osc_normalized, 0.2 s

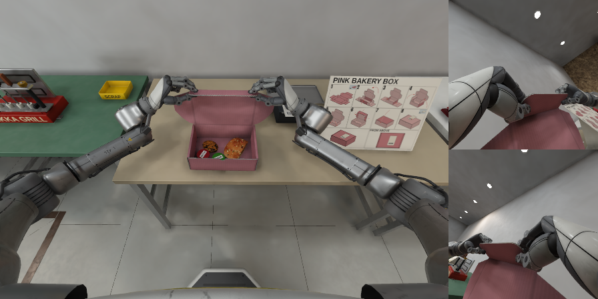R 688 -101 279, 33 90 -27, 23 20 95, 0, tips 17 41 133, 27 57 135, 8 53 135, -11 45 61. L 691 104 279, 32 -91 -27, -23 20 -95, 0, tips 17 -41 133, 19 -56 134, 7 -53 133, -11 -46 60. Base. Head 0 52. Camera 130 0 679, 61 0 -79, 0 -100 0

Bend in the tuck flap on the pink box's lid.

[-0.022, 0.000, -0.045, -0.007, -0.219, 0.002, 0.99, -0.009, -0.088, 0.050, 0.021, 0.053, 0.030, 0.011, 0.043, 0.028, 0.000, 0.000, 0.000, -0.022, 0.001, -0.043, 0.004, -0.222, 0.005, 1.00, -0.001, 0.085, 0.046, 0.003, -0.039, 0.020, -0.001, -0.030, 0.019, 0.000, 0.000, 0.000, 0.000, 0.000, 0.000, 0.000, 0.000]
